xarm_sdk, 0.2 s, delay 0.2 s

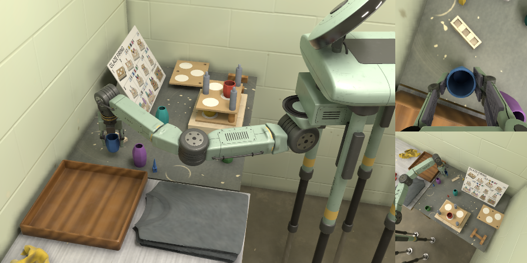R 871 -214 75, 2 -24 -97, -100 -9 0, 51. Base. Camera 686 1216 1158, -8 -80 -59, -100 8 3
arm.set_servo_cartesian([871.3, -214.2, 75.4, 179.9, -14.1, -84.7])
arm.set_gripper_position(362)
base.move(0.0, 0.0, 0.0)

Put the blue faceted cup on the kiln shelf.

arm.set_servo_cartesian([840.6, -183.2, 170.4, 180.2, -14.1, -78.6])
arm.set_gripper_position(294)
